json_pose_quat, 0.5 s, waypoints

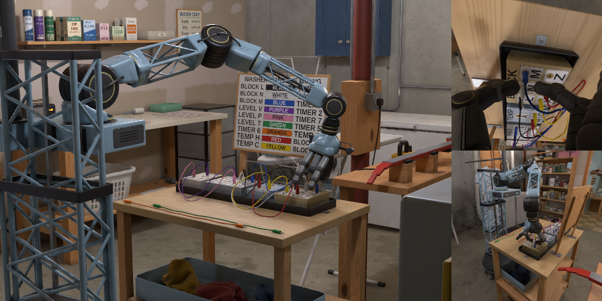R 736 -443 105, 1 20 -98, -100 4 0, 22, tips 0 -24 158, 30 122 159, 0 22 160, -30 122 159. Base. Camera -1436 -1426 607, 83 53 -16, 53 -85 -1
{"arm": {"position": [0.736, -0.443, 0.105], "rotation": [0.072, -0.687, 0.719, 0.071], "gripper": 0.022, "thumb": [0.000, -0.024, 0.158], "index": [0.030, 0.122, 0.159], "middle": [0.000, 0.022, 0.160], "ring": [-0.030, 0.122, 0.159]}, "base": [0.000, 0.000, 0.000]}

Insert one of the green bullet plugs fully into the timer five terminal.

{"arm": {"position": [0.667, -0.462, 0.166], "rotation": [0.073, -0.687, 0.719, 0.071], "gripper": 0.021, "thumb": [0.000, -0.023, 0.158], "index": [0.030, 0.124, 0.157], "ring": [-0.030, 0.125, 0.157]}}
